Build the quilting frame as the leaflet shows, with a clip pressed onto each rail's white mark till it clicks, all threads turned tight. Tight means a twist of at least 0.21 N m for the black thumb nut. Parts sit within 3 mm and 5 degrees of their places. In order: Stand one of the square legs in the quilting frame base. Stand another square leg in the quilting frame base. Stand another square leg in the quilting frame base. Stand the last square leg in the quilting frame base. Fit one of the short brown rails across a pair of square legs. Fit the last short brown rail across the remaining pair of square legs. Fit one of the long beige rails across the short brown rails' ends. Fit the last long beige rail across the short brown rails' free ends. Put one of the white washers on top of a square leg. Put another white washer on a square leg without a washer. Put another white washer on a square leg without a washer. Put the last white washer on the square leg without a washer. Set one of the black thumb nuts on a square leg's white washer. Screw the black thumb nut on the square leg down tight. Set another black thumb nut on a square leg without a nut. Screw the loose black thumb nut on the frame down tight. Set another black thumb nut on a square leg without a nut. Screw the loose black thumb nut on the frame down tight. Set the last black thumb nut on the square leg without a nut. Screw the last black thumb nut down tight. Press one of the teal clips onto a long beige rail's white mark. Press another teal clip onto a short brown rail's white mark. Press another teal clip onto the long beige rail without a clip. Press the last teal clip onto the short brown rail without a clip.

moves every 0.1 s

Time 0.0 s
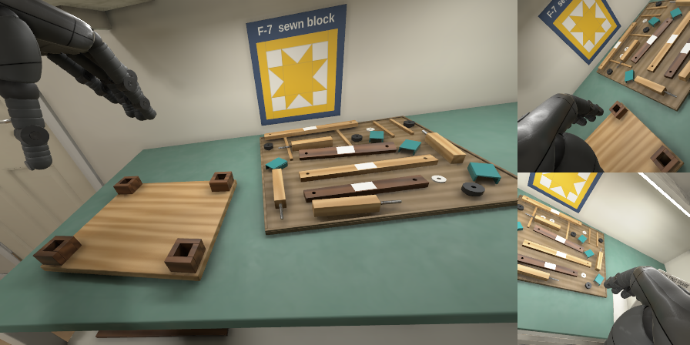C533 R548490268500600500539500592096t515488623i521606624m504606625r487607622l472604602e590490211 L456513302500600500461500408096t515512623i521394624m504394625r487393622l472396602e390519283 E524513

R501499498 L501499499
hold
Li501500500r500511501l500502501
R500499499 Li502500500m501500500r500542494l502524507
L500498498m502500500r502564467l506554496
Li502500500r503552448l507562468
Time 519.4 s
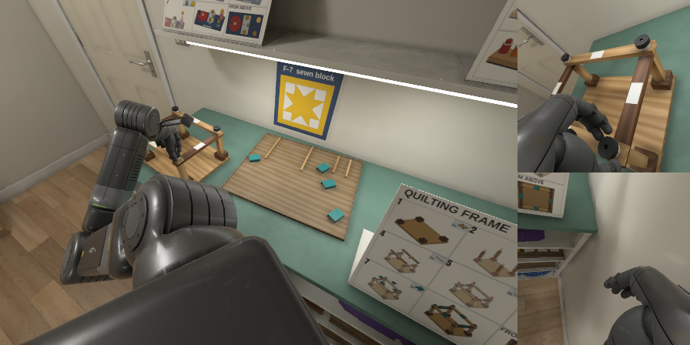C546 R607603179476597493592526529096t515488623i521606624m504606625r487607622l472604602e560559106 L433611381500600500514500401032t516477624i523429626m506430625r490460564l478460558e418605294 E562546

L501499501500445500500r500500502
L501499501500461501500l500500501
L501499501499482501500r500500501
hold
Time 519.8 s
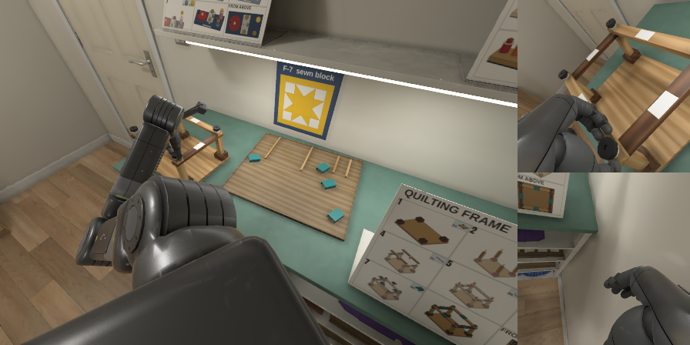C546 R607602178476597492592526529096t515488623i521606624m504606625r487607622l472604602e560559106 L433611381500600500563501423032t515477624i523429626m506430625r490460566l478460559e420606301 E562546

Ll501501501
hold
L501500501500500500500
L501500501t500498500i500502500m500502500
Lt500495500i500505500m500505500
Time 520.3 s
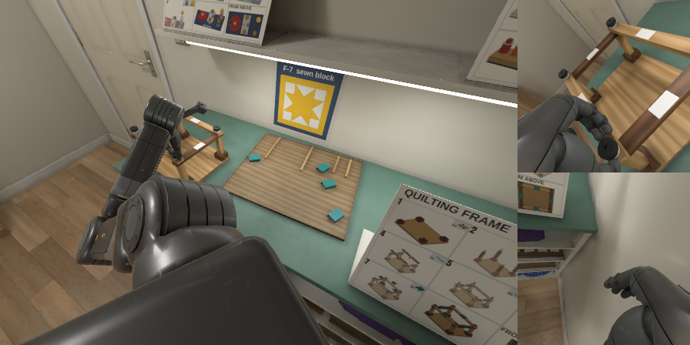C546 R607602179476597493592525529096t515488623i521606624m504606625r487607622l472604602e560559106 L433611381500600500563500423030t515476624i523430626m506431625r490460566l479461560e420606302 E562546

L501499500t500495500i500505500m500505500
Lt500495500i500505500m500505500
Lt500501500i500506500m500506500
Lt500499500i500501500m500501500
Lt501487496i499506498m499506497r500500499l500500499
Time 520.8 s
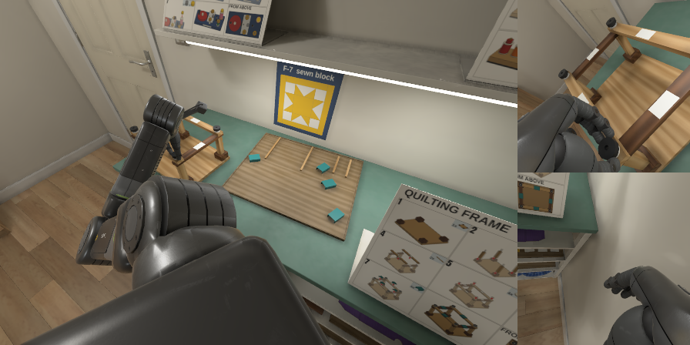C546 R607602179476597492592525529096t515488623i521606624m504606625r487607622l472604602e560559106 L433611381500600500563500423024t515474625i524435626m507435626r490460566l479461560e420606302 E562546

Lt503472490i498511496m499512494r500500497l500500497
L501499500500501500500t504461483i498518493m499518491l501500497
L501499500500515500500t504465485i498517494m499517492r500500497
L500499500500532500500t502473490i498513496m500514494r500500497l501499497
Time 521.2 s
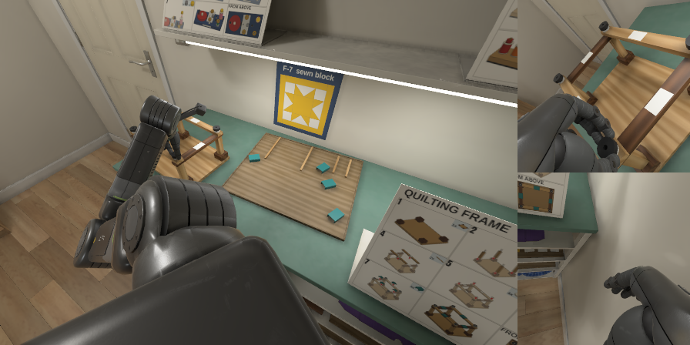C546 R607603178476597492592526529096t515488623i521606624m504606625r487607622l472604602e560559106 L433611381500600500553500415018t518470624i524438625m505436625r490460563l480461557e420606301 E562546

L499499500500544500500t501471489i497512496m500515494
L499500500500547500500t499468486i497515494m500516493r500500497
L500500501500547500500t497471488i498515494m500512494r500500497l500500498
L501499501501547500500t495468486i498517494m500513494l500500498
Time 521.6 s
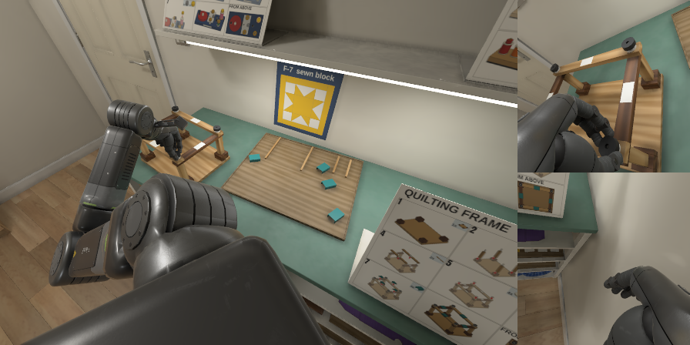C546 R607602179476597493592525529096t515488623i521606624m504606625r487607622l472604602e560559106 L432611381499600499491499400017t522469624i524436625m505438624r490460559l479460554e415603293 E562546

L501499501501542500500t495465484i497519493m501514493r500499497l500500498
L501499501501536499500t494465484l500499498
L501499502500530500500
L501499501500527500500t493466484r499499499
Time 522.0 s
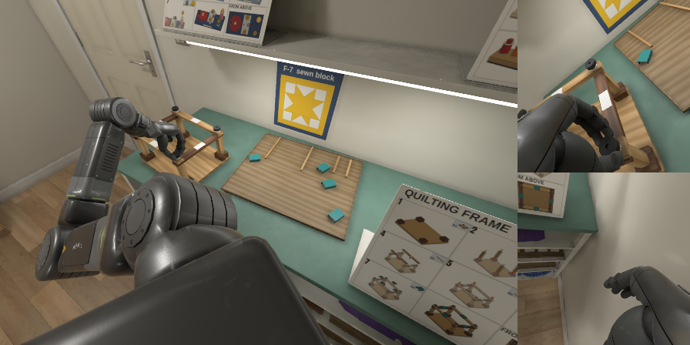C546 R607602179476597493592526529096t515488623i521606624m504606625r487607622l472604602e560559106 L432611381500600500450500413017t522469624i523436625m506439624r491459557l479460552e412598294 E562546

L501499501500524500500
L501499501500522500500t491466484r499499499l500499499
L501499501500515500500
Lt488466484m500513494r500498499
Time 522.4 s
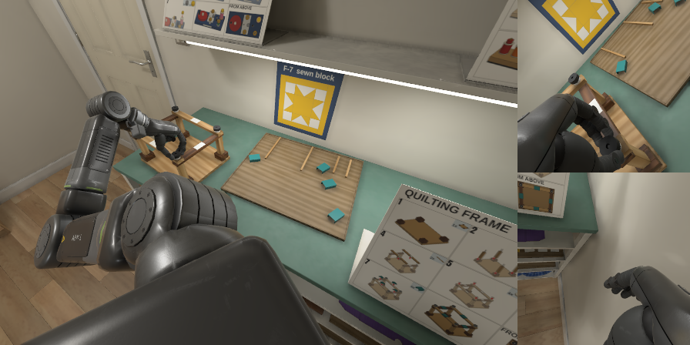C546 R607602179476597492592526529096t515488623i521606624m504606625r487607622l472604602e560559106 L432611381500600500427500432017t523469624i523435625m506439624r490458556l478458551e411595297 E562546

hold
hold
L501499500500507500500t486466483
L501499501500513500500
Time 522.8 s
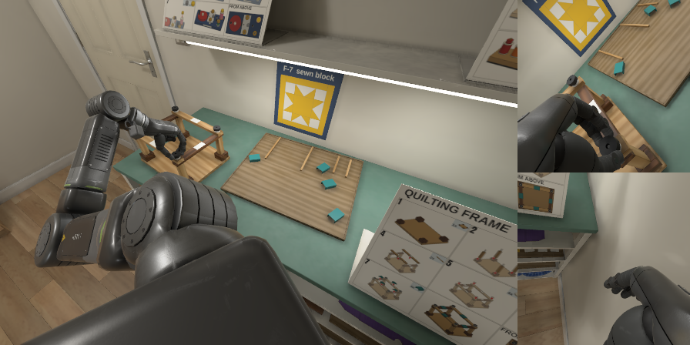C546 R607602179476597493592526529096t515488623i521606624m504606625r487607622l472604602e560559106 L432611381500600500424501435017t522469624i523435625m506439624r490457556l478458551e411595298 E562546

L501499501500516501500
L502499501500515501500
L502499501500510500500
hold
